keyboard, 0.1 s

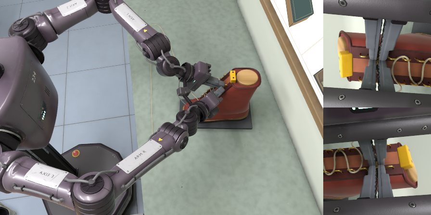R 138 868 573, 59 31 75, 49 -87 -3, 2. L 142 869 602, 87 48 -7, -48 88 3, 3. Base. Camera 1103, -7 86 51, 100 8 0

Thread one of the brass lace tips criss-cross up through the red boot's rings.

R> x2 L> x3
